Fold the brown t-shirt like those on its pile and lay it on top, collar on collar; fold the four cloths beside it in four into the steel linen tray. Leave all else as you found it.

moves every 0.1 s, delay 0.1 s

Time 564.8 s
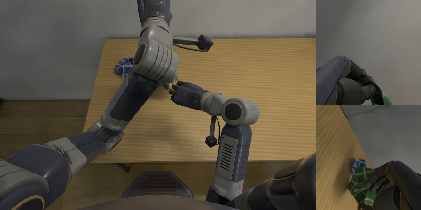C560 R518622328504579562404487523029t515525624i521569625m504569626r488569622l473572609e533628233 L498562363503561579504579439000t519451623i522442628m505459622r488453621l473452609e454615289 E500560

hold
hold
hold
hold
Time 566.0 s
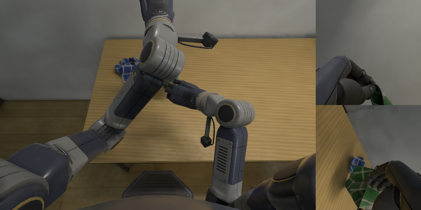C560 R515619329511575566404491526054t515512624i521581625m504582626r488581622l472584609e534628231 L499562364499561579507579439000t519451623i522442628m505459622r488453621l473452609e457613291 E500560

R490491503506504494500 L506498502500494500500
R490491502506504494500 L506498502500494500500
R491492502506503495500 L505497502501495500500
R491492502505502496500 L504498502501495500500
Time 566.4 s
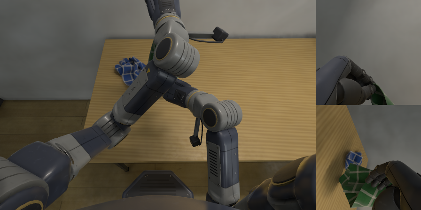C560 R511615331521567571405498531056t515512624i521582625m504582626r488582622l472584609e536628231 L501561365492561579513579440000t519451623i522442628m505459621r488453621l473452609e461610293 E500560

R492494501504502496500 L502498502500496500500
R495496501503502497500 L502499501500498500500
hold
R499499499
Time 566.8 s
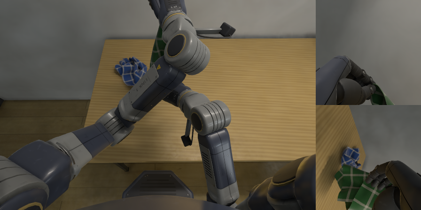C560 R509613332526563573406500533056t515512624i521582625m504582626r488582622l472584609e539629234 L502561366488561578515579441000t519451623i522442628m505459621r488453621l473452609e462609293 E500560

hold
hold
hold
hold
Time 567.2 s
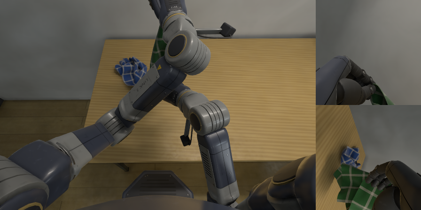C560 R509613332526562573406500533056t515512624i521582625m504582626r488582622l472584609e539629234 L502561366488561579515579441000t519451623i522442628m505459621r488453621l473452609e462609294 E500560

hold
hold
hold
hold
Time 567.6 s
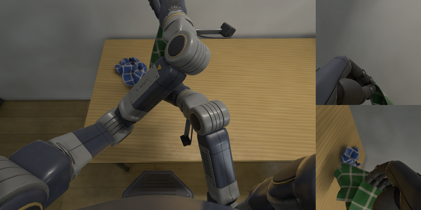C560 R509613332526563573406500533056t515512624i521582625m504582626r488582622l472584609e539629234 L502561366488561579515579441000t519451623i522442628m505459621r488453621l473452609e462609294 E500560

hold
hold
hold
hold
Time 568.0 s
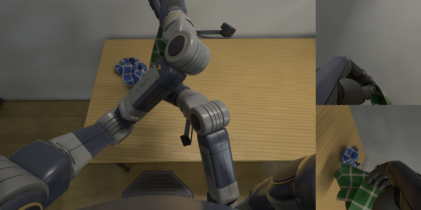C560 R509613332526563573406500533056t515512624i521582625m504582626r488582622l472584609e539629234 L502561366488561579515579441000t519451623i522442628m505459621r488453621l473452609e462609294 E500560

hold
hold
hold
hold
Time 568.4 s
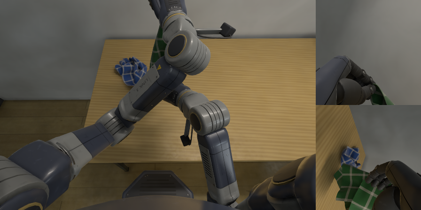C560 R509613332526563573406500533056t515512624i521582625m504582626r488582622l472584609e539629234 L502561366488561579515579441000t519451623i522442628m505459621r488453621l473452609e462609294 E500560

hold
hold
hold
hold
R497501500501501499500
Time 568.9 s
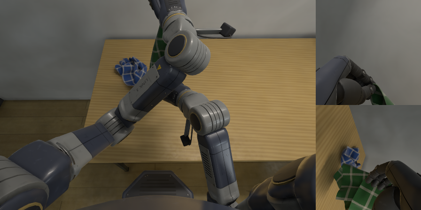C560 R509613332526563573406500533056t515512624i521582625m504582626r488582622l472584609e539629234 L502561366488561579515579441000t519451623i522442628m505459621r488453621l473452609e462609294 E500560

R493502502502502499500
R489503504502503499500
R487504506503504499500
R486505507503505499500
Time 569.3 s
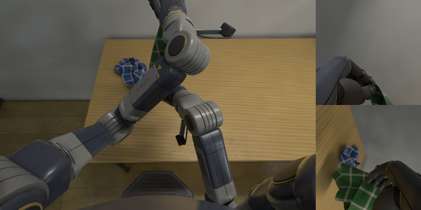C560 R506614334530560574407501537056t515512624i521582625m504582626r488582622l472584609e537629233 L502561366488561579515579441000t519451623i522442628m505459621r488453621l473452609e462609294 E500560

R486504506503504499500
R489503505503503499500
R492502503502502500500
R495501501501501500500
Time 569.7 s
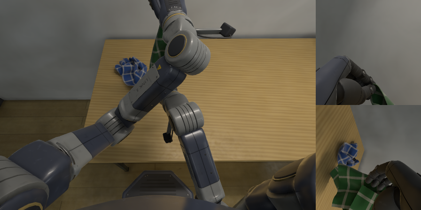C560 R501616337535557574409501542056t515512624i521582625m504582626r488582622l472584609e531627231 L502561366488561579515579441000t519451623i522442628m505459621r488453621l473452609e463609294 E500560

hold
hold
hold
hold
R500500502
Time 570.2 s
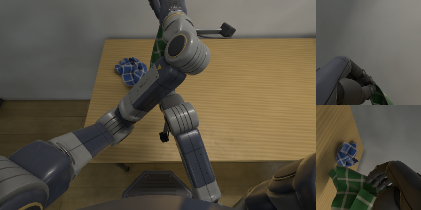C560 R500616337536557574410501543056t515512624i521582625m504582626r488582622l472584609e530627231 L502561366488561579515579441000t519451623i522442628m505459621r488453621l473452609e462609294 E500560

R500500506
R501501510
R501502513
R501502515
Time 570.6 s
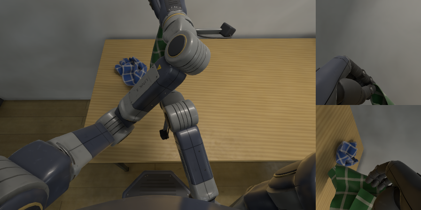C560 R501617341536557574410501543056t515512624i521582625m504582626r488582622l472584609e526626233 L502561366488561579515579441000t519451623i522442628m505459621r488453621l473452609e462609294 E500560

R502501516
R504501516
R507500515
R510500510
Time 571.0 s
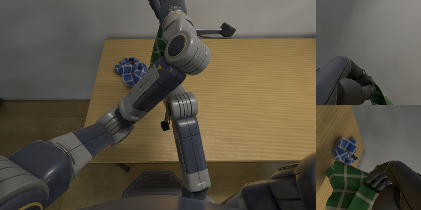C560 R502618348536557574410501543056t515512624i521582625m504582626r488582622l472584609e519625237 L502561366488561579515579441000t519451623i522442628m505459621r488453621l473452609e462609293 E500560

R512500505
R512500501
R510499500
hold
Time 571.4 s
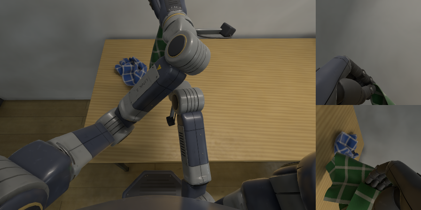C560 R507618350535557574410501543056t515512624i521582625m504582626r488582622l472584609e521626238 L502561366488561579515579441000t519451623i522442628m505459621r488453621l473452609e462609293 E500560

hold
hold
hold
hold
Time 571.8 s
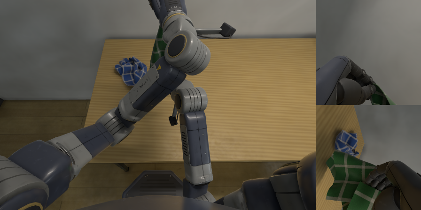C560 R507618351536557574410501543056t515512624i521582625m504582626r488582622l472584609e521626238 L502561366488561579515579441000t519451623i522442628m505459621r488453621l473452609e462609293 E500560

hold
hold
hold
hold
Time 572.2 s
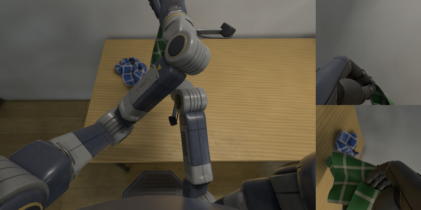C560 R507618351535557574410501543056t515512624i521582625m504582626r488582622l472584609e521626238 L502561366488561579515579441000t519451623i522442628m505459621r488453621l473452609e462609293 E500560

hold
hold
hold
hold
